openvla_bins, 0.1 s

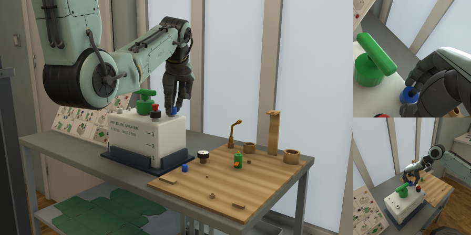R -16 -33 969, -12 95 28, 30 -24 93, 35, tips 19 29 149, 31 84 150, 8 83 150, -14 48 79. Base. Camera 385, -1 -97 -24

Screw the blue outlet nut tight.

128 128 128 128 102 122 78 128 128 128 128 128 128 128 128 128 128 128 128 128 128 128
